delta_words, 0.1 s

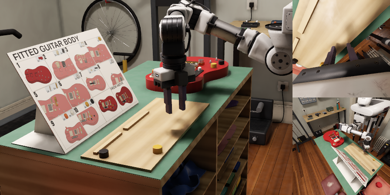R 67 383 1018, 1 100 0, 88 -1 48, 35. Base. Camera 1335, -2 32 95, 100 5 0

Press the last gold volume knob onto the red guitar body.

R left 21 down 6 near 53 tipaway 0 B500500500
